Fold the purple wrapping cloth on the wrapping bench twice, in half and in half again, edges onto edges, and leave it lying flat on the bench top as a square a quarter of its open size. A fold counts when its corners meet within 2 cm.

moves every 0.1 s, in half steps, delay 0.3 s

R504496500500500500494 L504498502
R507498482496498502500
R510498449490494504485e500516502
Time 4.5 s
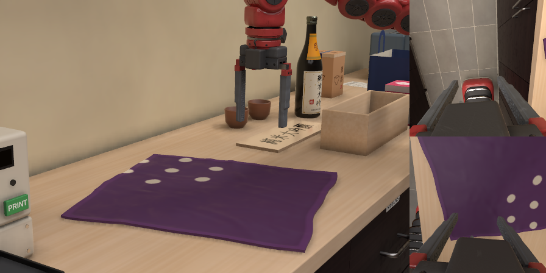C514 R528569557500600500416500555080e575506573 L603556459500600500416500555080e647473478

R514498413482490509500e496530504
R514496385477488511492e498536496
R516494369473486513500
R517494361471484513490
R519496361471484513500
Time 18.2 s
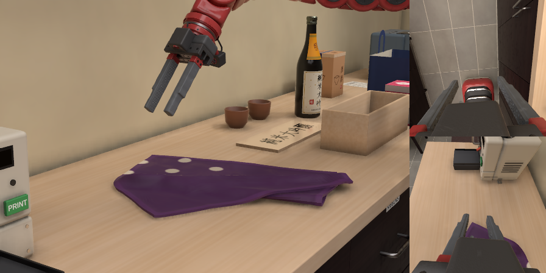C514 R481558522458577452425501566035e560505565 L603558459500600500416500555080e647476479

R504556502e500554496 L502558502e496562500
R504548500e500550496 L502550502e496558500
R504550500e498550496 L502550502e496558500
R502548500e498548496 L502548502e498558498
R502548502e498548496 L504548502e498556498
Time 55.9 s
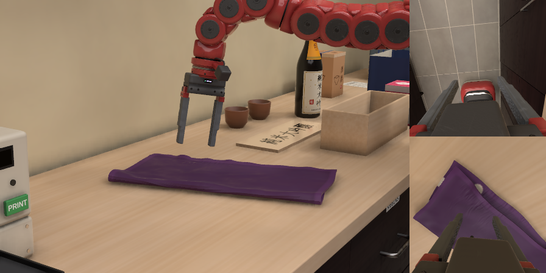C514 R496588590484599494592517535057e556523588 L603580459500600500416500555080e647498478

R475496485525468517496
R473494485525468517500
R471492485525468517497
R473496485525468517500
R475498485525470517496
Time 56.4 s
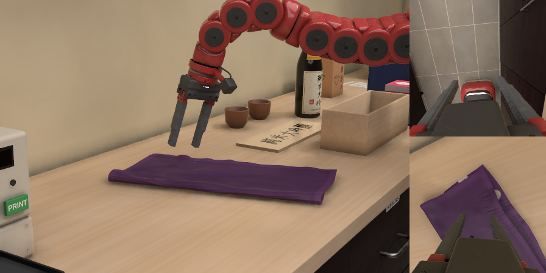C514 R489588586472596508578518560049e558529581 L603580459500600500416500555080e647498478

R473498485525470517500
R469496485525470519496
R469498487525468517500
R467500486525468517497
R461504488525468517500
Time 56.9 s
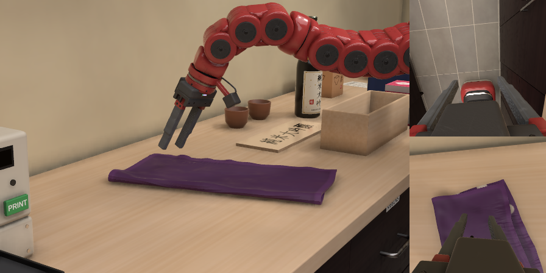C514 R482587583457588517558513580038e561535575 L603580459500600500416500555080e647498478

R456512492523470517500
R456522500519478513500
R460526506
R474518505
R488504503
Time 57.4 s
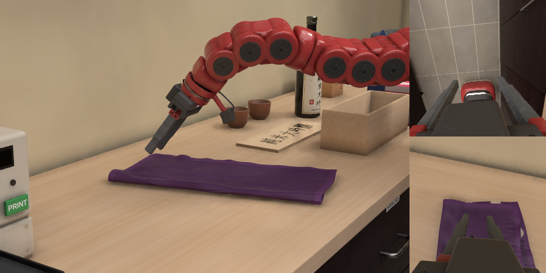C514 R473589580442579521536502593035e562539571 L603580459500600500416500555080e647498478

hold
hold
hold
hold
R502516502
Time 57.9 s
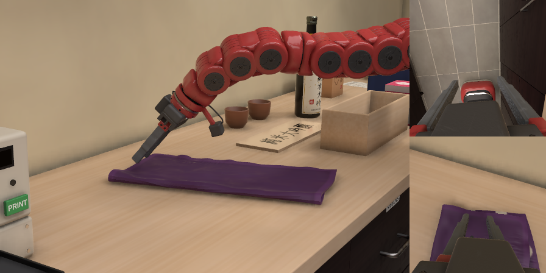C514 R468593581439577521533500594035e560537569 L603580459500600500416500555080e647498478

R502538502
R502544502
R502526498
R504512500
L502498502
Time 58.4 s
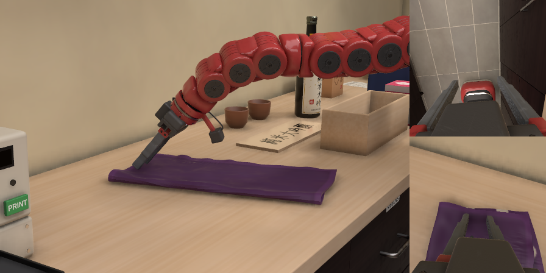C514 R468598581439577521533500594035e559536569 L603580459500600500416500555080e647498478

R504508500
R504506500500498498490
R506506500
R506506500500500498490
hold
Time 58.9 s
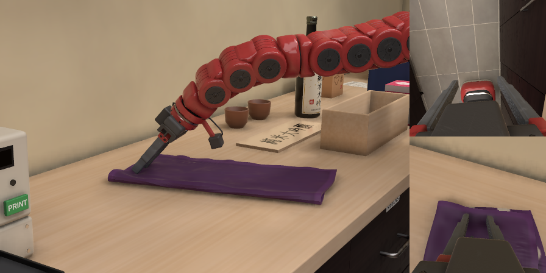C514 R468599581439576522533500594035e559536568 L603580459500600500416500555080e647498478

R504506502500500498490
R504504502498500498490
R506504502498500498492
R506506502500500498492
R504506504500500498495
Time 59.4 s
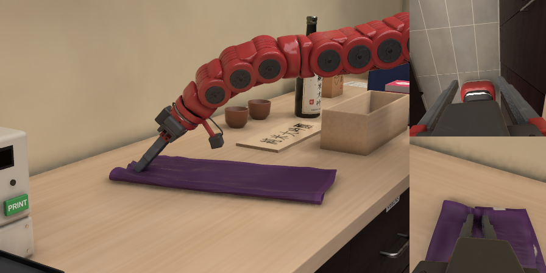C514 R468598581439576521532500595017e559536568 L603580459500600500416500555080e647498478

R504506504500500498495
R504506504
hold
hold
R504500502500500500500
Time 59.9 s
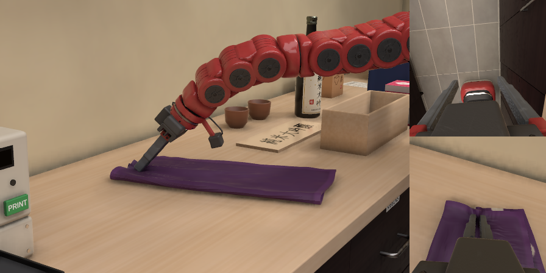C514 R468598581439576521532500595008e559536568 L603580459500600500416500555080e647498478

R506496504
R516478501496502498500
R528452497492502498500
R545428488486502497500e533510524
R557412483484500497500e534498534
R569408477482498493500
R579416474482498491500
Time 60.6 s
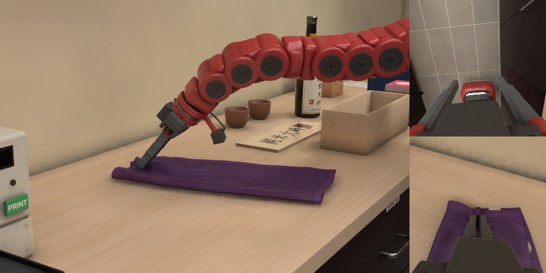C514 R470594580439577519533503594007e563540572 L603580459501600500416500555080e647498478

R591430474483498487500
R597436469483498485500 L502498502
R601444467483498485500
R605452467483498485500e520476549 Le496502500
R609464469485498487500e527476555 Le494502500
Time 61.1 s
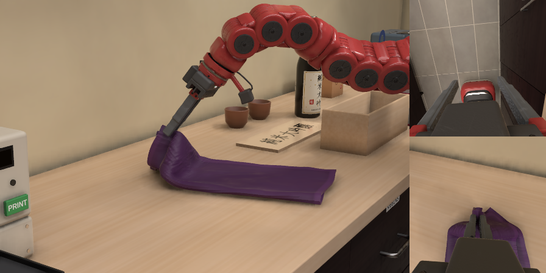C514 R487576575443582508533513593007e570538583 L603580459501600500416500555080e647498478

R613478467487498489500e535470562 Le494502500
R615496467490498490500 L504496500
R617514466492498490500
R613528467494498492500e542494542
R609540467496498492500e544496536 L502498502
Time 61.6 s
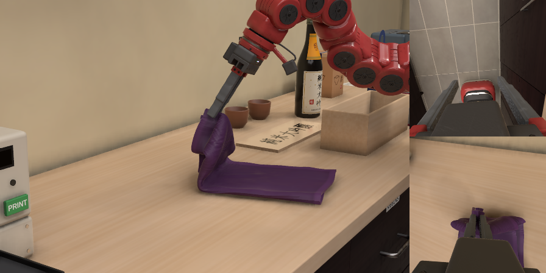C514 R510568568450587498533521592007e578533596 L603580459501600500416500555080e647497479

R601556471e543510524 L502498502
R593568476498500494500 Le498506500
R579576478500498494500
R561576483
R539564488500498496500
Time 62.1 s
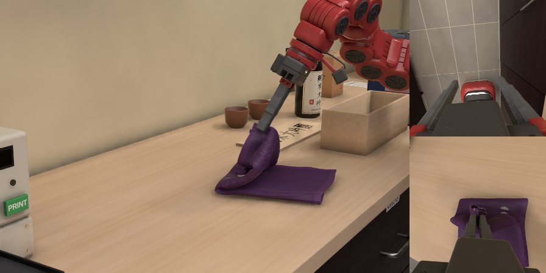C514 R533576561453588495534523591007e588535604 L603580459501600500416500555080e647497479

R526554495500500498540
R512530499500500498540
R508512500500500498540
R504498500498500500540
R502494500498500500529
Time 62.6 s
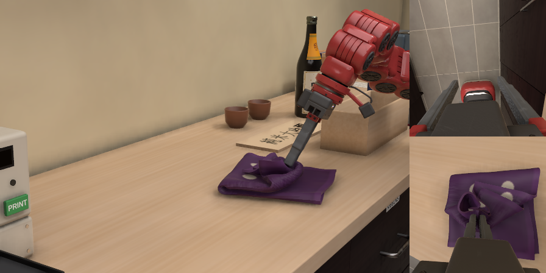C514 R543591558455589495534522591007e594543604 L603580459500600500416500555080e647498479

R502490502
R502480502500500500513
R504460504500498498500e488468503
R508442506498498496511e484456511
R519442517487496489500e488454539
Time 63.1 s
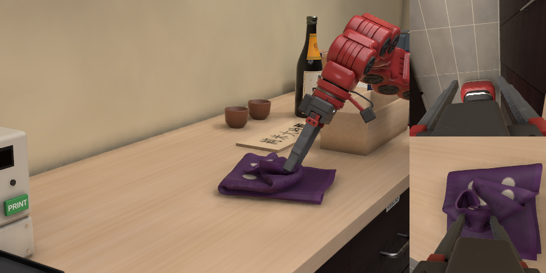C514 R543591558456589494534523591057e594543604 L603580459500600500416500555080e647498479

R531456529479492481509e497468564
R540472536471488475500e510478584
R542480534471486475500e518488583
R531488525479490481500e515492555 Le502510498
R517492511490496490500
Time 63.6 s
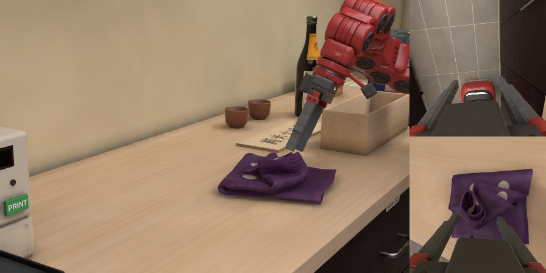C514 R547581561463592485533527590080e592535615 L603580459501600500416500555080e647497479

hold
hold
hold
hold
R504490502e500496498 L504490502e498494500
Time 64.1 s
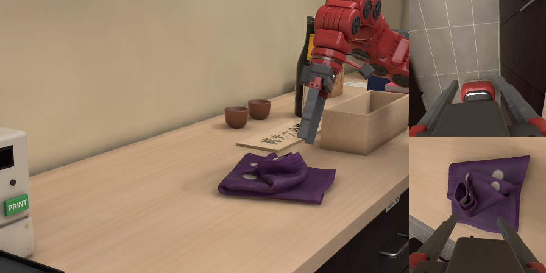C514 R551579565474593473532535588080e594534622 L603580459500600500416500555080e647498478

R504478500e500482498 L504476500e498480498
R502460500e498464498 L504458500e498464498
R502444500e496452498 L504444502e500454498
R502438502e494448498 L504440502e500450498
R504440502e496448498 L502440502e498448500
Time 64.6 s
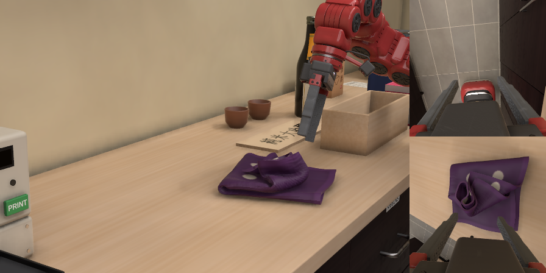C514 R551576565474593473532535588080e594531622 L603577459500600500416500555080e647495478

R504450500e498454498 L502450500e498454498
R504454500e500456498 L502454502e498458500
R502454500e500458498 L504456502e498462498
R502450500e500454498 L504450502e498456500
R504452502e500456498 L504452500e498458498
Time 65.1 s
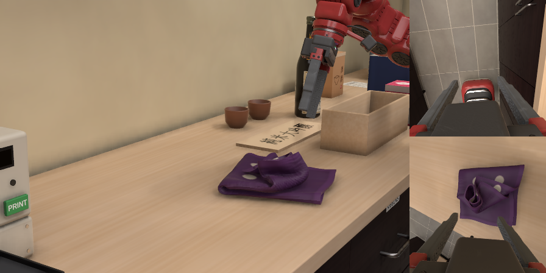C514 R551564565474593473532535588080e594519622 L603565459500600500416500555080e647483478

R504454502e500456498 L504454500e498458498
R504462502e504460498 L504462502e498462498
R502474500e504470498 L502474502e496474500
hold
hold
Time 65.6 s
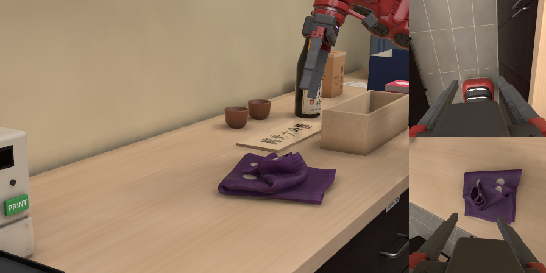C514 R551554565474593473532535588080e594509622 L603555459500600500416500555080e647473478

hold
hold
hold
R492506496498512492492
R482516491495524484483
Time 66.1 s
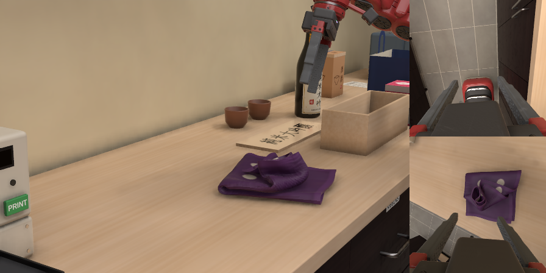C514 R551553565474593473532535588080e594507622 L603554459500600500416500555080e647471478

R471526487495534478500
R471526487495536476475
R471526487497536476500
R473524489497536476491
R473526489497536478500
R471526489497536478492
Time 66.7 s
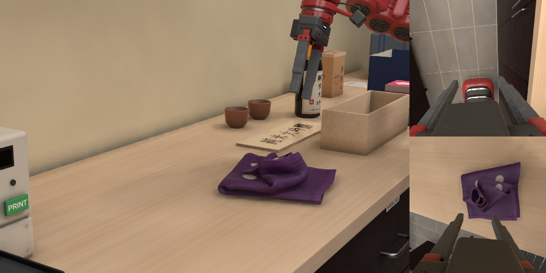C514 R546558562482595474553532578054e588510614 L603554459500600500416500555080e647471479

R471526487497536478500
R471526487495536478491
R471526487495536478500
R469528487495536478492
R469528487497536478500
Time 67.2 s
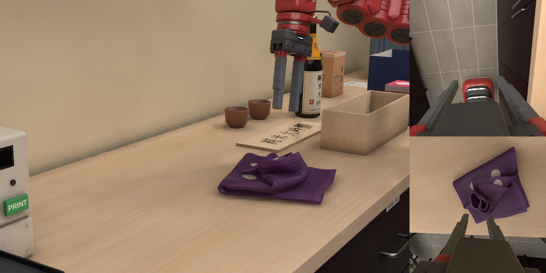C514 R539564560493596475578521559031e581513604 L603554459500600500416500555080e647471478

R469528487497536478491
R471530487497536478500
R467532488497538478495
R467538488497538478500
R467546486495536478495
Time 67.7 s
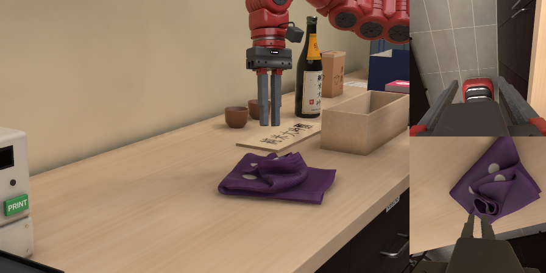C514 R531571557504596471594506534011e573514593 L603554459500600500416500555080e647471478

R471562485497526484500
R475574487500516490500
R482572493
R490562496
R496546500
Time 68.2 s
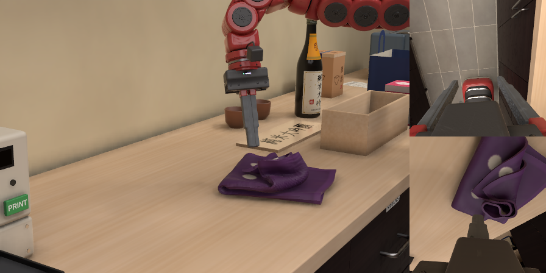C514 R524583553512593466599490509000e563511580 L603554459500600500416500555080e647471479

R500534502
R500522502
R504514502 L504498502
R510504500
R516500501500502502516
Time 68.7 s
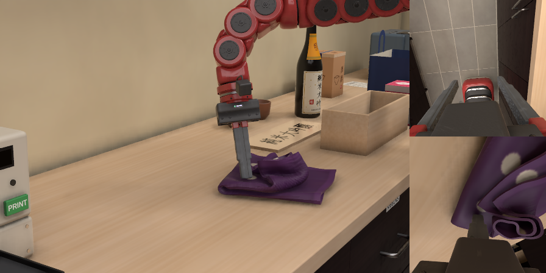C514 R522596553513593466599489508000e559513578 L603554459500600500416500555080e647471478

R524500501
R528500503500500504531
R526500503500500506500
R522498503498500508519
R526502503498500506500
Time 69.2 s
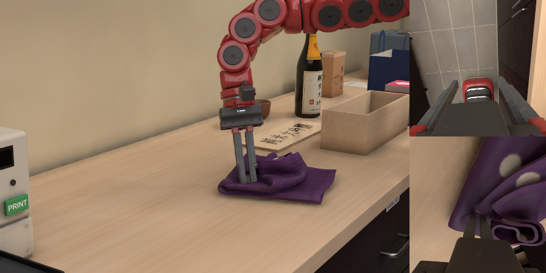C514 R524597553512593466599490507022e564516578 L603554459500600500416500555080e647471478

R524498503500500506518
R526500503
R526500503500500502518
hold
R512500501
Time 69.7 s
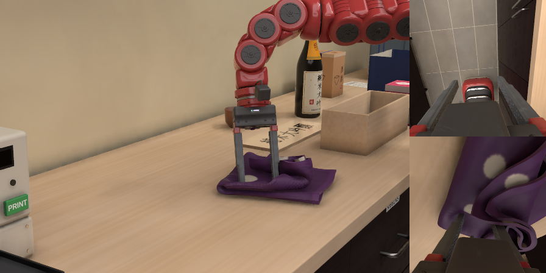C514 R529597553506594466600496507063e573521582 L603554459500600500416500555080e647471479

hold
R508494500e500506508
R516474501e510510534
R530450503498500500500e517510561
R534426504496494504500e521496569 L504496502
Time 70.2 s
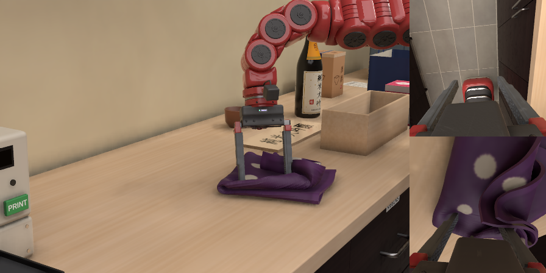C514 R531597553505594466600497507079e576522584 L603554459500600500416500555080e647471478

R534414504494488506500e515482561 Le498502498
R530426507500478510500e510482542 Le500502498
R528448507507472514500e507490526 Le500502498
R524466505509466516500
R526474505511464516500
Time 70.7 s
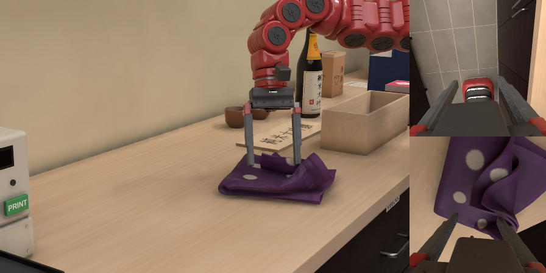C514 R537584554504594465599500511079e580521598 L603553459500600500416500555080e647471478

R524478507513464515500
R524482507513466517500
R524484505513466517500
R524486507513466515500
R524488507513464515500
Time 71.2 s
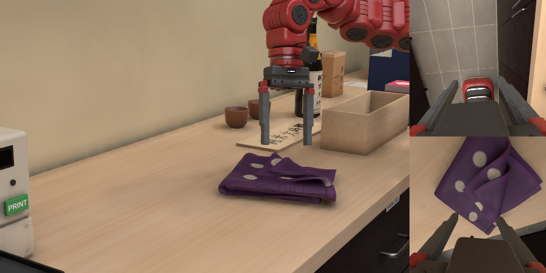C514 R542578555499597474592510537079e583519601 L603554459501600500416500555080e647471478

R524488507513466515500
R524488507515466517500
R524486505515466517500e514500497
R524486505513464517500e514506499
R522486505513466515500e516504501
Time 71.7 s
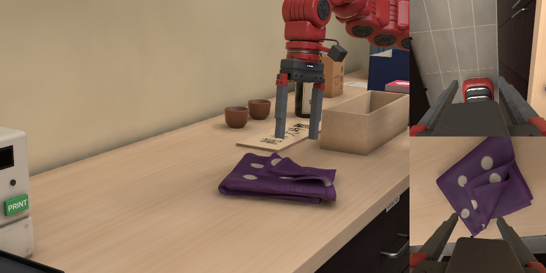C514 R547575556492598483577517562079e587518603 L603554459501600500416500555080e647471478

R522488507513466515500
R520488507513468515500
R516492503509478512500
hold
hold
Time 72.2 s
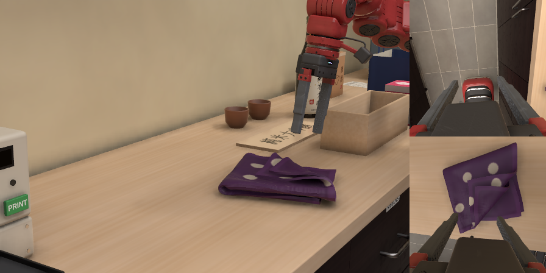C514 R551573558482598490555518582079e591517604 L603554459501600500416500555080e647471478

hold
R489504482504510500472
R474512463510520500460
R463520446516530499460
R459526440518532499460
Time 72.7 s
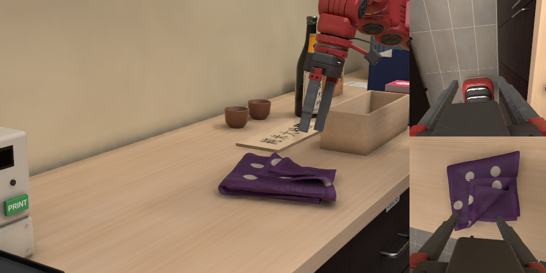C514 R552572558479597492548518586079e591517603 L603554459500600500416500555080e647471479

R463538446524530497460
R470548457528524493460
R483556471531514488461
R493560482531506484500
R502560492525500487500
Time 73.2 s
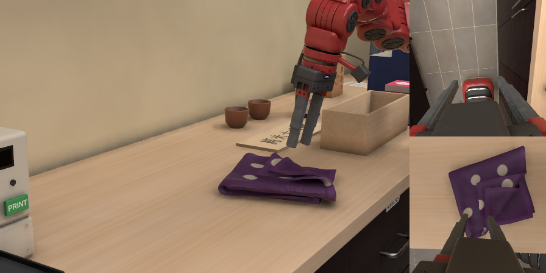C514 R543579546482598509566505575039e585519576 L603554459500600500416500555080e647471479

R504552496516498493500
R506544502508498498500
R506536502
R502524502502500502500
R502514502
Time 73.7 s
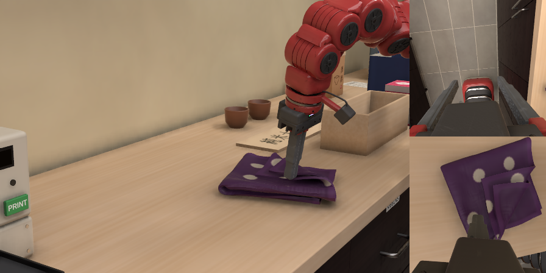C514 R542593543493596528568484571000e587523552 L603554459500600500416500555080e647471479

R506504506498500504500
R511500512494500506516
R513498517492500508500
R517500519490500508532
R519500519490500506500
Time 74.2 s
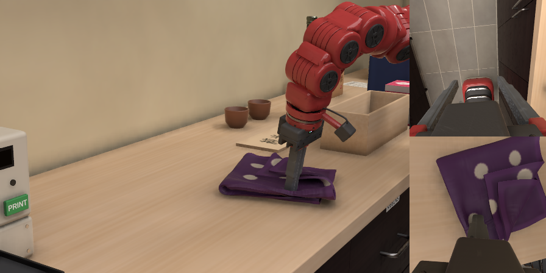C514 R542597543491595529568485571000e588526554 L603554459500600500416500555080e647471479

R521502517492500504528
R519502515494502504500
R517502513496500502518
R519502517496500502500
R517500515496500500518
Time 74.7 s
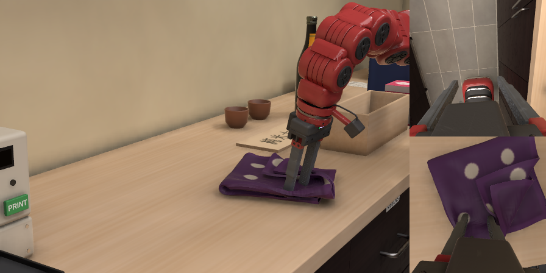C514 R545597547486596523569493572047e589528568 L603553459500600500416500555080e647471479

R513502511
hold
R504502502
R504498504
R513480511500500500500
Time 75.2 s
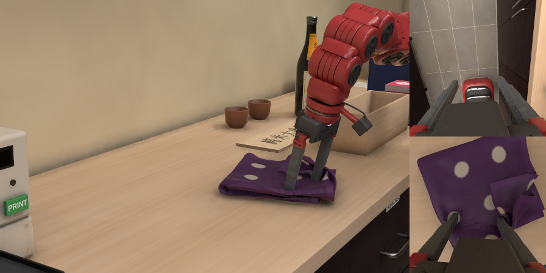C514 R548597550484597520569496572079e590529574 L603553459500600500416500555080e647471479

R521456519496500500500
R521428523490498502500
R517410521482494505500
R513416517476486507500
R513434515474478507500
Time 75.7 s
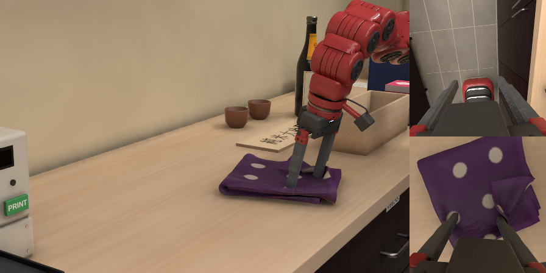C514 R550593552484597519569497572079e590526581 L603554459501600500416500555080e647471479

R511456514476472507500
R511466512478468507500
R510472510478466507500
R513474511478466509500
R513476511476466509500
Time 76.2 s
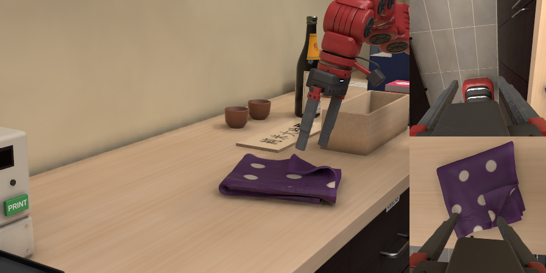C514 R553578555476597499557515581079e593521599 L603554459500600500416500555080e647471478

R510476510478468509500
R508484508484478505500
hold
hold
hold
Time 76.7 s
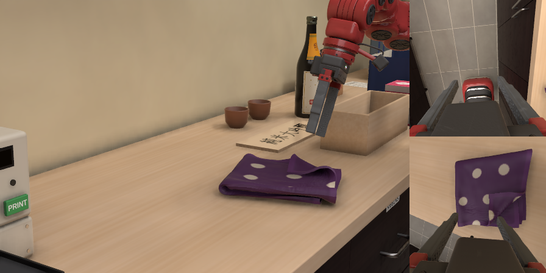C514 R555573557473593477533532589079e600521614 L603554459500600500416500555080e647471478

hold
hold
hold
hold
hold
R504498500
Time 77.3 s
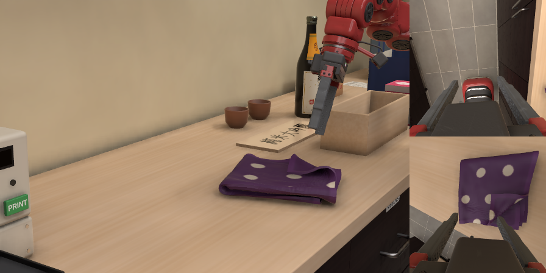C514 R555572557474593474531534589079e600521615 L603554459500600500416500555080e647471478

hold
R504498502
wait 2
R484506491506498498496
R463516480512498495489
R438526467520498493500
R426532459524500491484
R418532456526500491500
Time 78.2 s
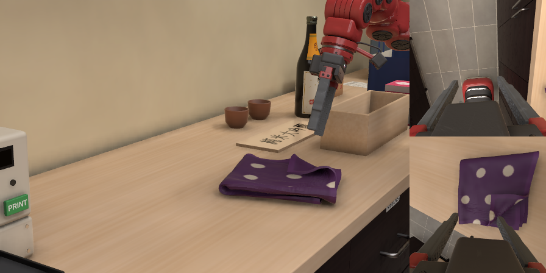C514 R552574556475594476531531590077e597521611 L603553459500600500416500555080e647471478

R418530456526500493494
R428528459526500493500
R436526465524500495497
R451522472520500495500
R463516478516500497500
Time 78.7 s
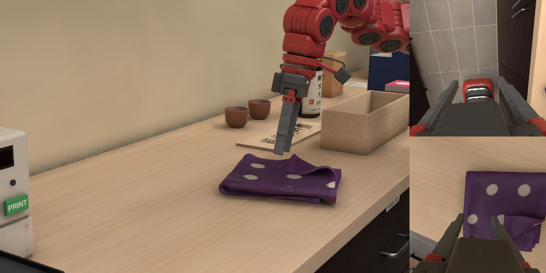C514 R534582546484598493532512594055e582521583 L603554459500600500416500555080e647471479

R481508487
R494502494506500502500
hold
hold
hold
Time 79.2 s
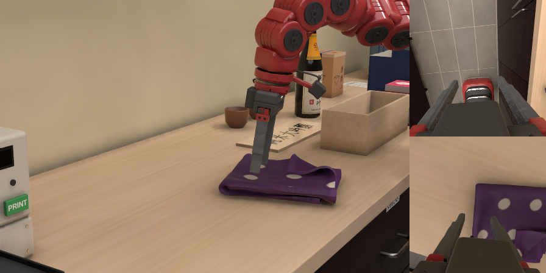C514 R526586541487599504532501595052e579518562 L603554458500600500416500555080e647471479

hold
hold
hold
R502494502
hold
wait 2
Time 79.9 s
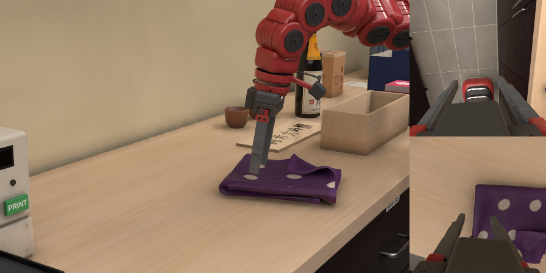C514 R526586541487599504532500595052e579518562 L603554459500600500416500555080e647471479

R502522502
R500544502
R502554502
R500544498
R502526500
R502510502500500500482
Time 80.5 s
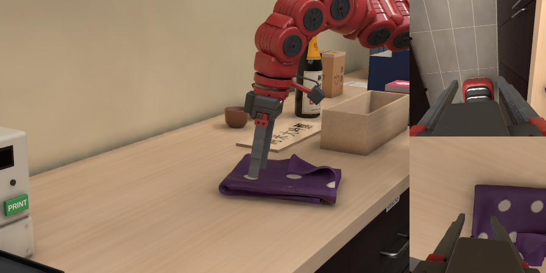C514 R526591542487599504532500595052e579521560 L603554459500600500416500555080e647471479

hold
R502496502500500502464
hold
R504498500500500500466
R502498500
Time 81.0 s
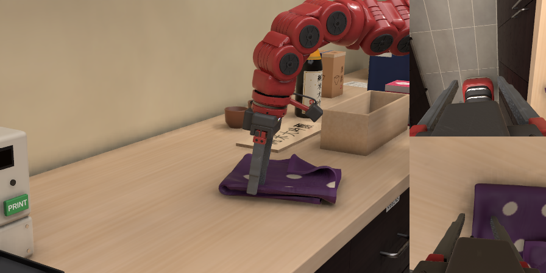C514 R525596542487599504532500595041e580522559 L603554459500600500416500555080e647471479

hold
R502496500
hold
hold
hold
